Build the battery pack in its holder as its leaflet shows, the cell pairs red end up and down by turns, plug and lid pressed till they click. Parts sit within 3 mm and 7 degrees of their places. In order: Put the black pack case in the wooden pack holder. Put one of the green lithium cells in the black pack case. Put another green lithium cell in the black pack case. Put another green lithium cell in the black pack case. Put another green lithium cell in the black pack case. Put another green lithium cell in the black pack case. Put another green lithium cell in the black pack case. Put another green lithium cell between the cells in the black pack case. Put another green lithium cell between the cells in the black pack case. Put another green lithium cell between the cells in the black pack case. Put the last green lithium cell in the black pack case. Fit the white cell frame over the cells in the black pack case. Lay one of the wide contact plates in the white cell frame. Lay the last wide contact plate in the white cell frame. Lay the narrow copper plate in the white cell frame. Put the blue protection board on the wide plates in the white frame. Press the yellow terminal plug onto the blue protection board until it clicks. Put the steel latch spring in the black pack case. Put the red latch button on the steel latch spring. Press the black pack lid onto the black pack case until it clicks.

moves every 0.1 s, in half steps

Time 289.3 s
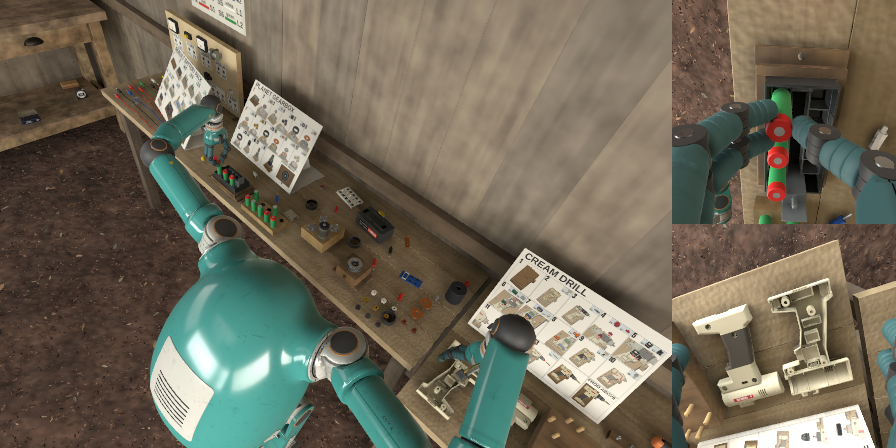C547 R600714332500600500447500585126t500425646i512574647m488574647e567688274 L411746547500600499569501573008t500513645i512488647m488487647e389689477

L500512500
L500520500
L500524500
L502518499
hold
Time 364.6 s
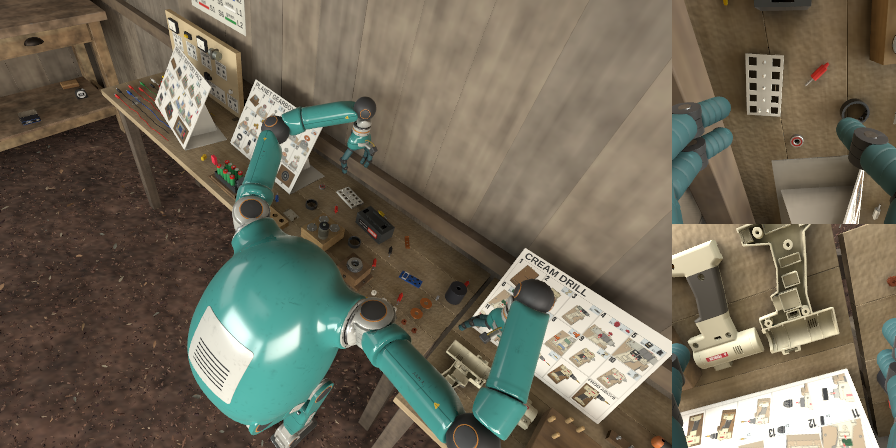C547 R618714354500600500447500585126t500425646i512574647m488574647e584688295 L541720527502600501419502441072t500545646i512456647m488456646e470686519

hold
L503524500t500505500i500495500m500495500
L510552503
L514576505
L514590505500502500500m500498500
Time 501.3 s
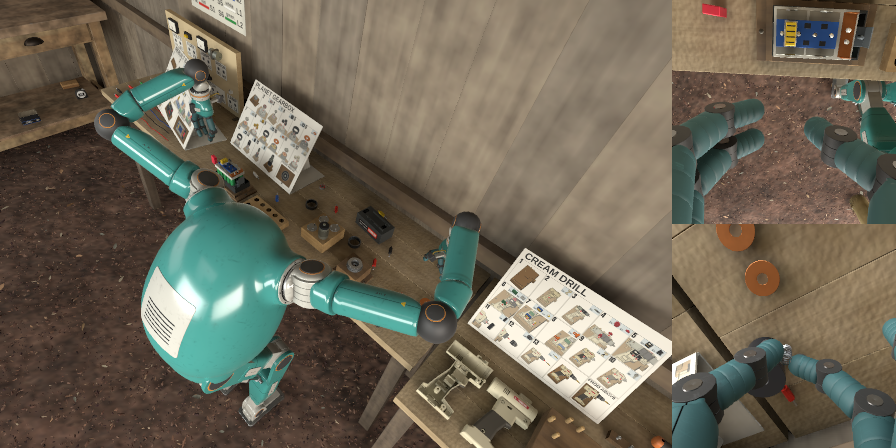C547 R609736426504600502463500593034t500491646i512574647m488510645e578691357 L406711540500600500573500432027t500523645i512479646m488479647e352680496

R449458527500512498500
R442478534500512500500
R440494534500510500500
R438500535502510500500
R438500535502510500500
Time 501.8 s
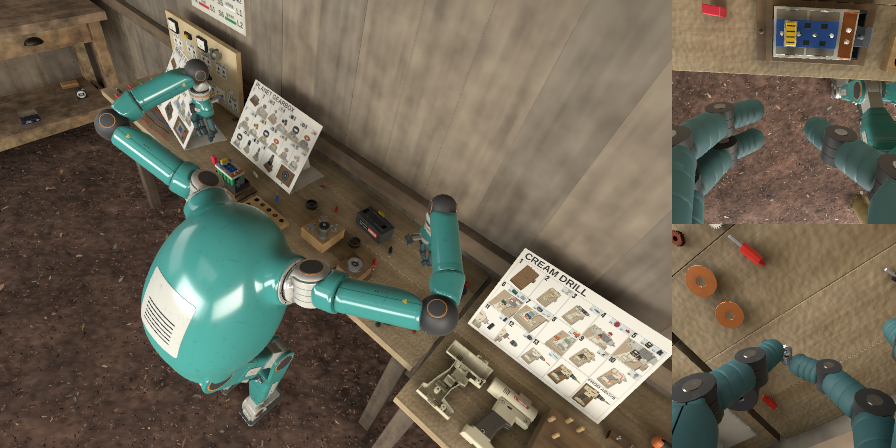C547 R593732435505600502473500596034t500491646i512574647m488510645e580691361 L406711540500600500573500432027t500523645i512479646m488479647e352680497

R438500533502510498500
R438500535502508498500
R438500535502508500500
R438500535502510500500
R438500533502510500500e510496543
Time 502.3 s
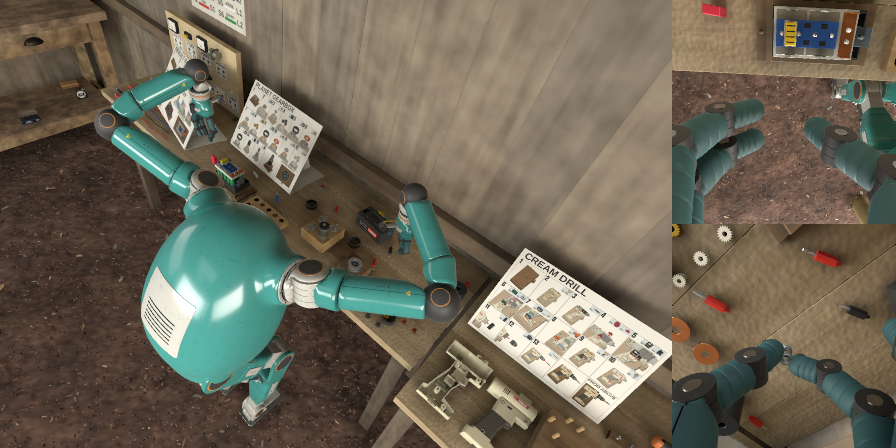C547 R576731444508600503481499598034t500491646i512574647m488510645e584692370 L406711540500600500573500432027t500523645i512479646m488479647e352680497

R438500533502510500500e509494549
R438500535502510500500e509496553
R440502534502510500500
R440502534502510498500
R438500533502508498500
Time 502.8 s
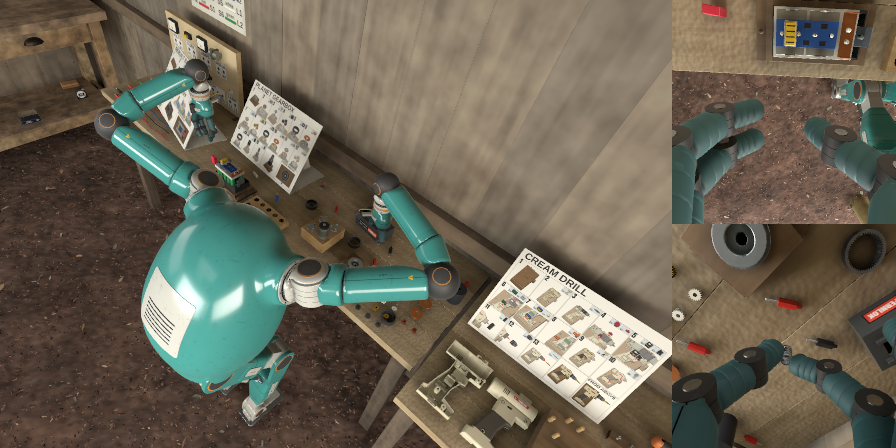C547 R559732454510599504491497600034t500491646i512574647m488510645e586691385 L406711540500600500573500432027t500523645i512479646m488479647e352680497

R438500533502508500500
R440500534502510500500
R440500534502510500500
R438500535502510500500e487484568
R438500535502510498500
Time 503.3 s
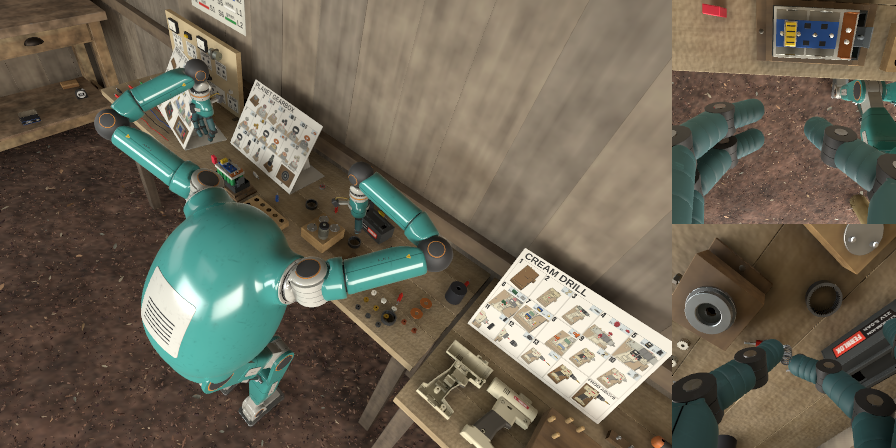C547 R542732463512599504500496600034t500491646i512574647m488510645e585688404 L406711540500600500573501432027t500523645i512479646m488479647e352680497

R440500534502508498500
R440500533502508500500
R438500533502510500500
R438500535502510500500
R440500534504510497500
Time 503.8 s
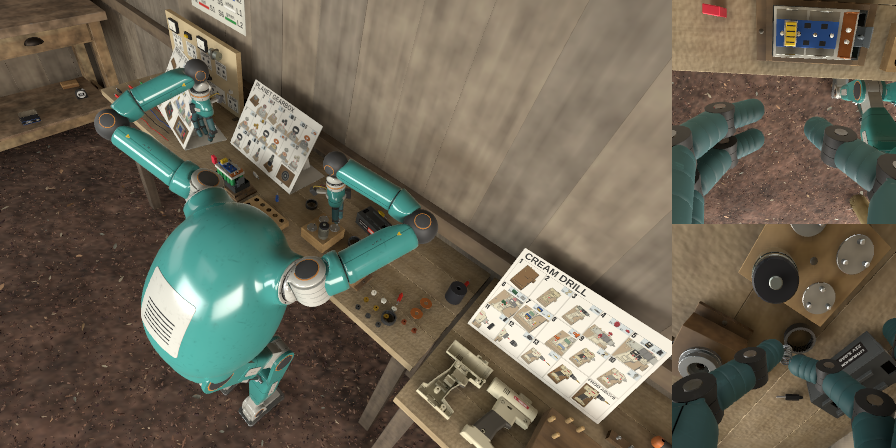C547 R525732473514599505509494599034t500491646i512574647m488510645e577685424 L406711540500600500573501432027t500523645i512479646m488479647e352680497

R440500534504510497500
R438500535502508500500
R438500535502508500500
R440500534504510497500e453482551
R440500534504510497500e448478548
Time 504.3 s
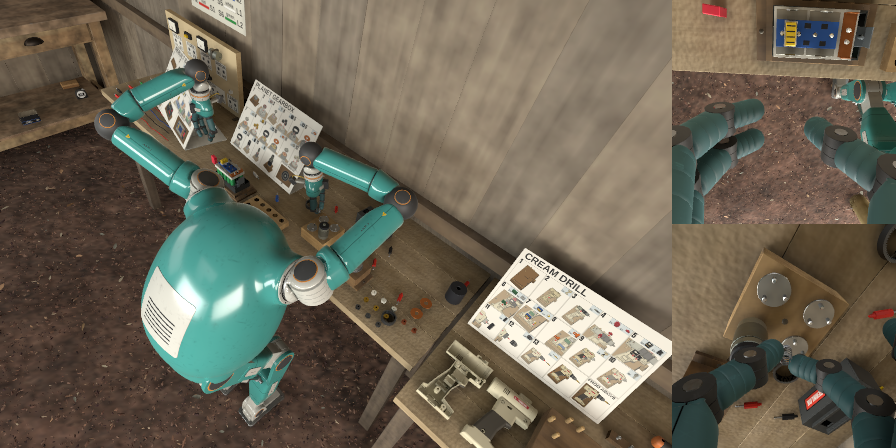C547 R508732483516598506518491598034t500491646i512574647m488510645e565681441 L406711540500600500573500432027t500523645i512479646m488479647e352680497

R438500535504510499500e446486548
R438500535504508499500
R442500532502508500500
R450500529502508500500
R461500522502506500500
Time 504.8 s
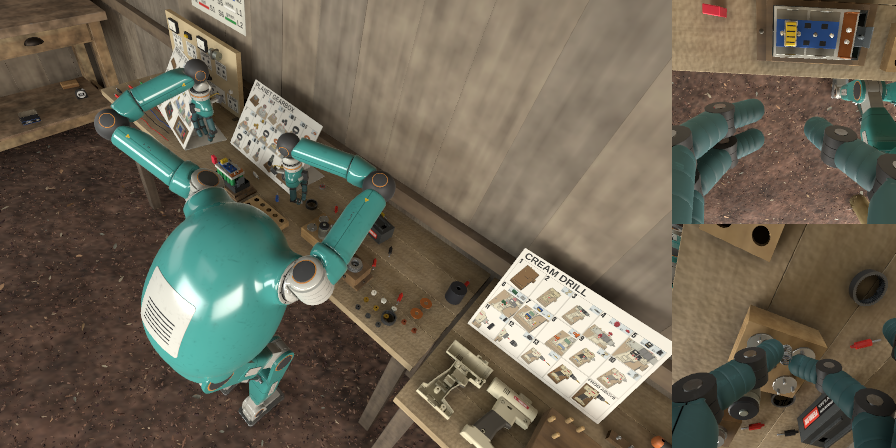C547 R493732491518598506526489596034t500491646i512574647m488510645e550679453 L406711540500600500573500432027t500523645i512479646m488479647e352680497

R477500511
R495500505502500500500
hold
hold
hold
B500502500
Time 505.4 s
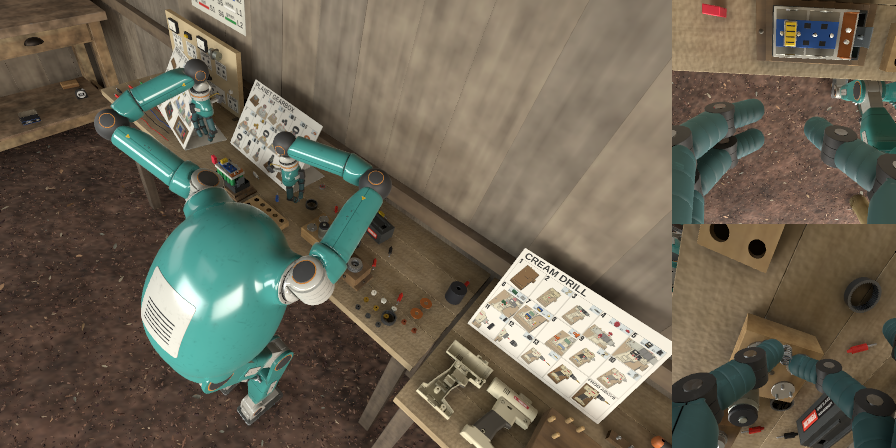C547 R491732492518598507526488596034t500491646i512574647m488510645e547678454 L406711540500600500573500432027t500523645i512479646m488479647e352680496

B499506500
R498500500 B498511500
B498515500
B498518500
B497522500
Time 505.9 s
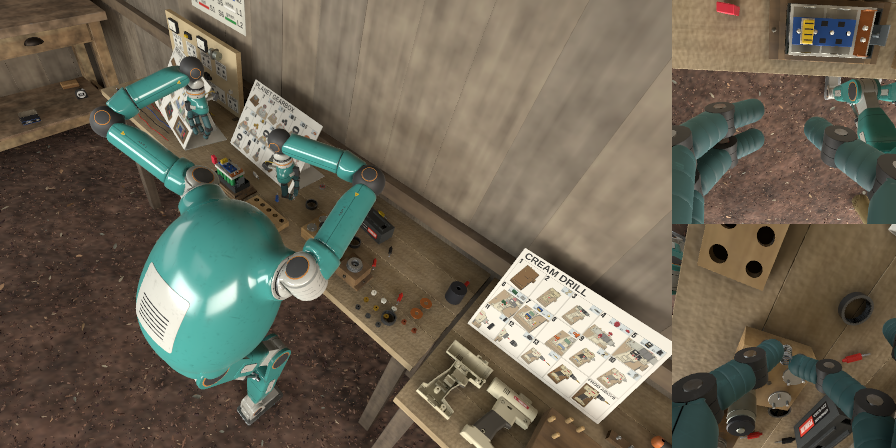C547 R486732496518598507526488596034t500491646i512574647m488510645e542678458 L401711543500600500573500432027t500523645i512479646m488479647e347680500

B496525500
B496528500
B496531500
B496533500
B495535500
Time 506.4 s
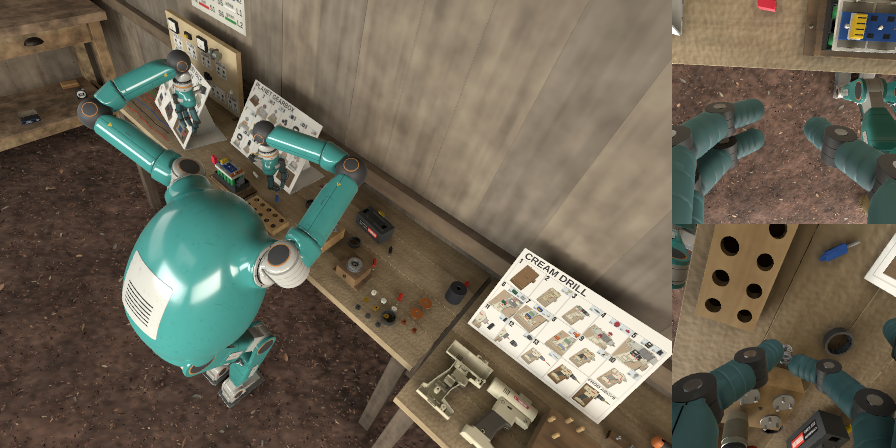C547 R473732505518598507526488596034t500491646i512574647m488510645e529678467 L388711553500600500573500432027t500523645i512479646m488479647e333680509

B495536500
B495537500
B495538500
B494538499
B495537499
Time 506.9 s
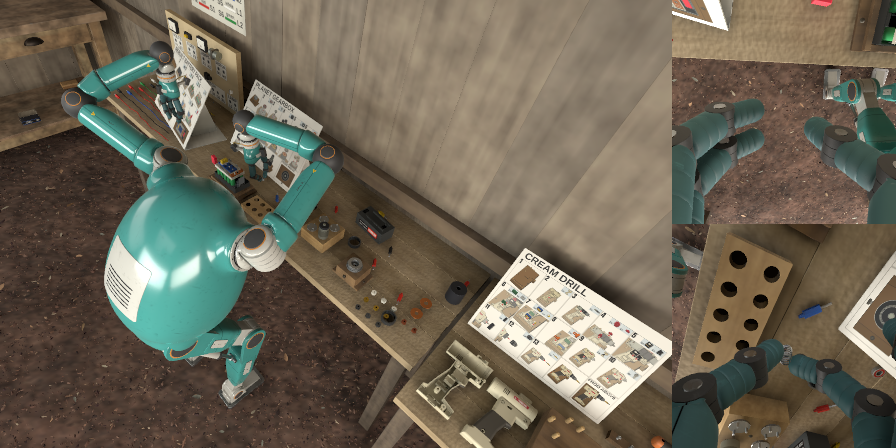C547 R455732517518598507526488596034t500491646i512574647m488510645e512678478 L371711564500600500573500432027t500523645i512479646m488479647e316680521

B495535500
B495534500
B495532500
B496530500
B496527500
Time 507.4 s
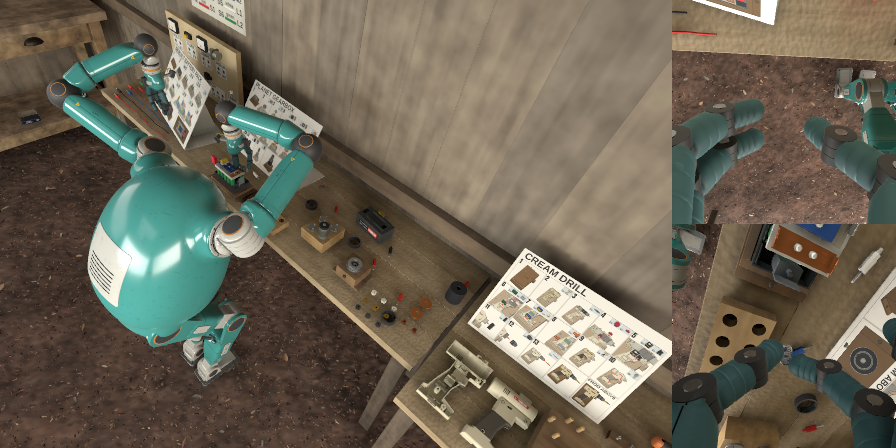C547 R440732527518598507526488596034t500491646i512574647m488510645e496678489 L355711575500600500573500432027t500523645i512479646m488479647e301680531

B497524500
B497521500
B498517500
B498513500
B499509500
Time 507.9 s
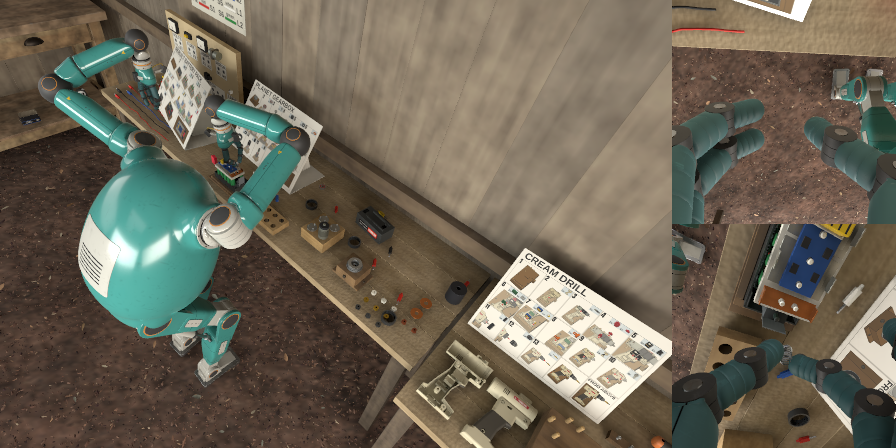C547 R431732533518598507526488596034t500491646i512574647m488510645e487678495 L346711581500600500573500432027t500523645i512479646m488479647e292680538

B499505500
hold
hold
hold
hold
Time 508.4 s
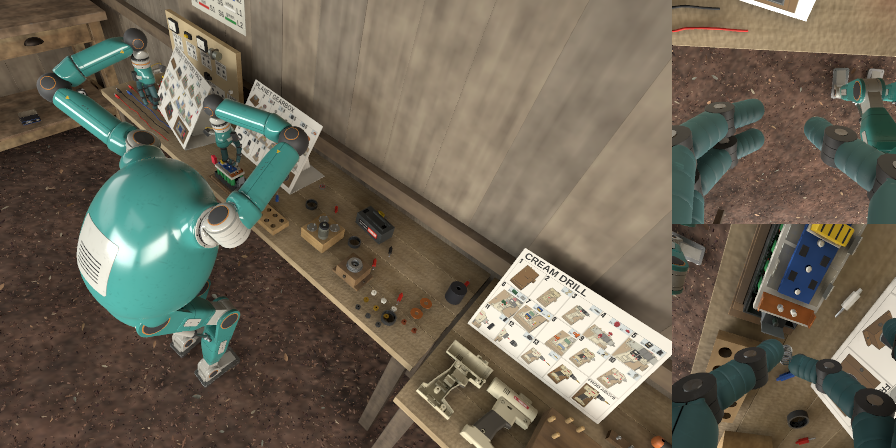C547 R430732534518598507526488596034t500491646i512574647m488510645e486678496 L345711581500600500573500432027t500523645i512479646m488479647e291680538

hold
R504518497
R509538495500502500500
R509542495
R507534495500502500500
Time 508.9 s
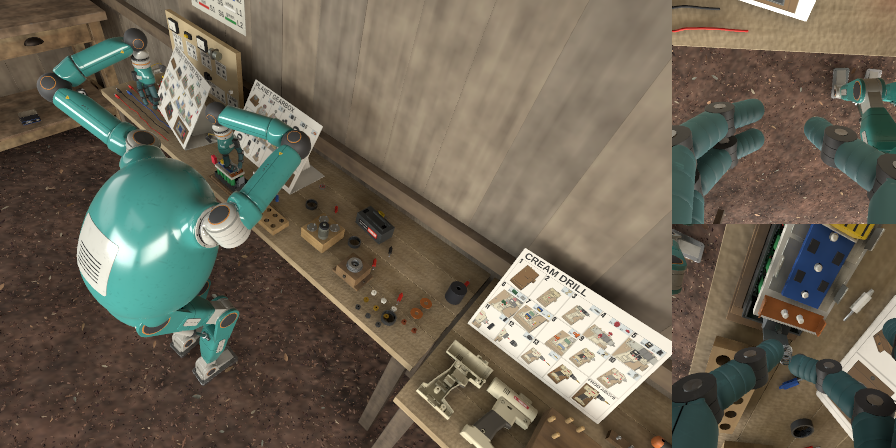C547 R432739533518598507527488596034t500491646i512574647m488510645e488682496 L345711582500600500573500432027t500523645i512479646m488479647e291680538

R503520495
R502506498
hold
hold
R500510500
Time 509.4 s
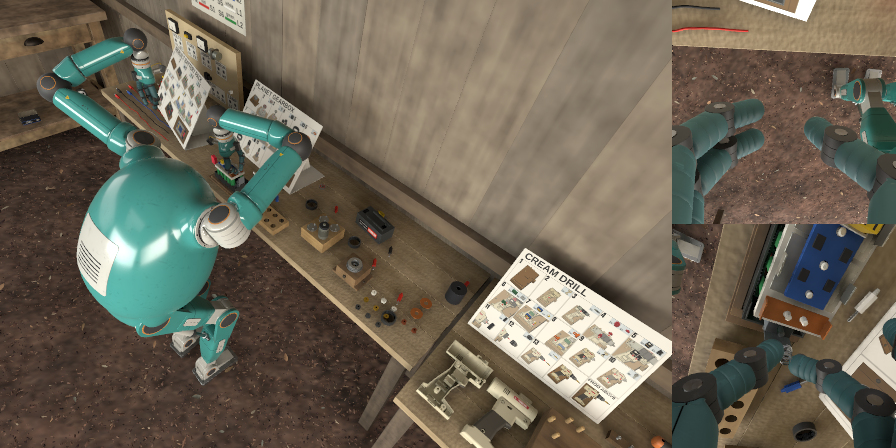C547 R432741533518598507528488595034t500491646i512574647m488510645e489683496 L345711582500600500573500432027t500523645i512479646m488479647e291680538

R500522500
R500526500
R500520498
R500512498
R500506500
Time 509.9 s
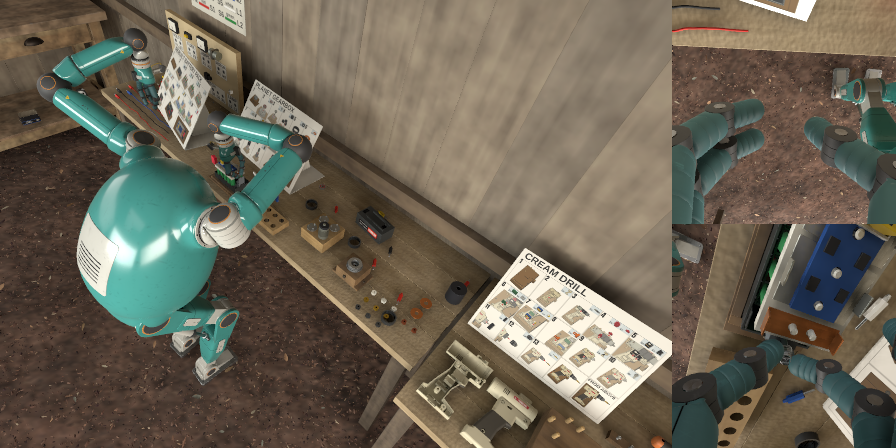C547 R432746532518598507528488595034t500491646i512574647m488510645e490686497 L345711582500600500573500432027t500523645i512479646m488479647e291680538

R500504500
R500506500
R500508500
R500508500
hold
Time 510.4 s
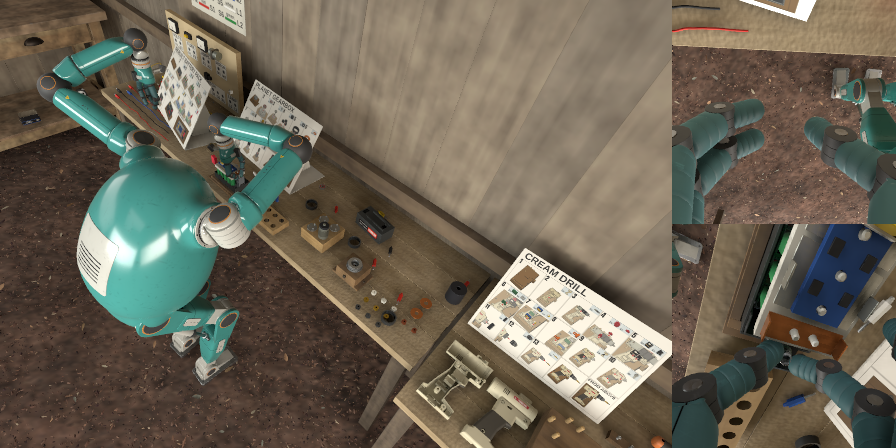C547 R432747532518598507528488595034t500491646i512574647m488510645e490687497 L345711582500600500573500432027t500523645i512479646m488479647e291680538

hold
hold
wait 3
Rt500498500m500502500
hold
Rt500498500m500502500
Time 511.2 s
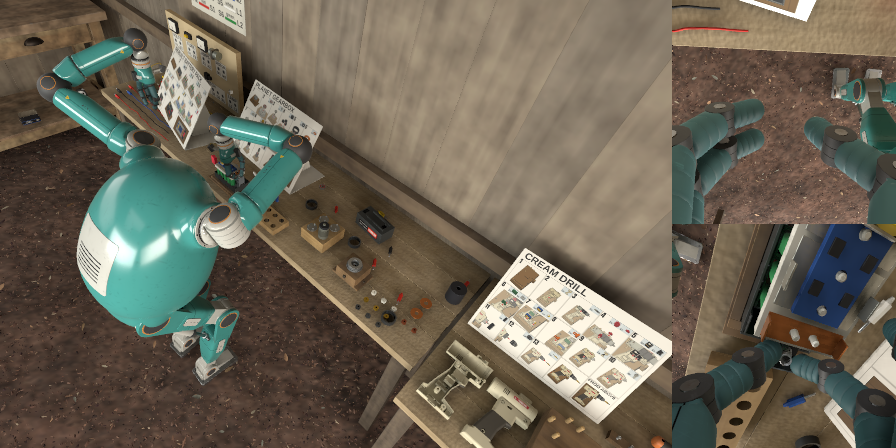C547 R432747532518598507528488595036t500490646i512574647m488512645e490687497 L345711582500600500573500432027t500523645i512479646m488479647e291680538

Rt500498500m500502500
Rt500498500m500502500
Rm500501501
Rm500500501
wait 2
R500480500
